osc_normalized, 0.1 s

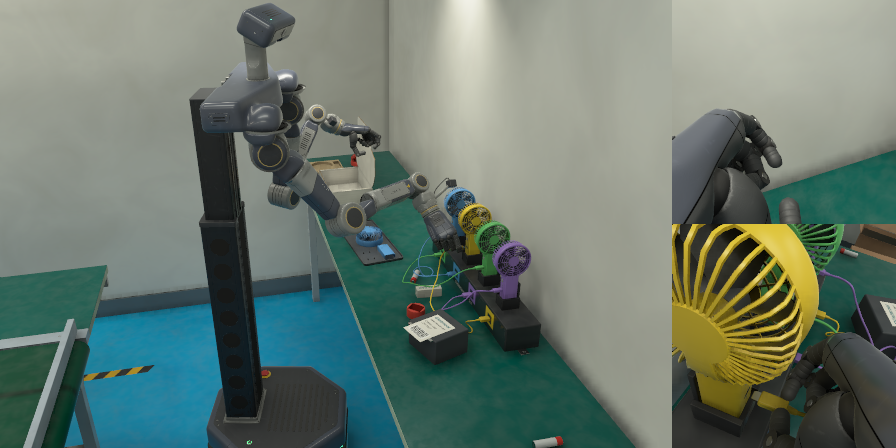R 614 -53 122, 40 9 -91, 25 -97 2, 2, tips 19 35 106, 19 59 107, 6 45 63, -10 43 56, -22 42 51. L 352 350 304, 44 -16 -88, -87 -34 -36, 17, tips 17 -25 106, 17 -70 108, 6 -44 74, -10 -41 66, -21 -39 60. Base. Camera 357 -1806 1051, -6 90 -43, 100 5 -4

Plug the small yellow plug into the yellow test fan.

[0.000, 0.003, -0.001, 0.000, 0.000, 0.000, 1.00, 0.000, 0.000, 0.000, 0.000, 0.000, 0.000, 0.000, 0.000, 0.000, 0.000, 0.000, 0.000, 0.000, 0.000, 0.000, 0.000, 0.000, 0.000, 0.000, 0.000, 0.000, 0.65, 0.000, 0.000, 0.000, 0.000, 0.000, 0.000, 0.000, 0.000, 0.000, 0.000, 0.000, 0.000, 0.000, 0.000, 0.000, 0.000, 0.000, 0.000]
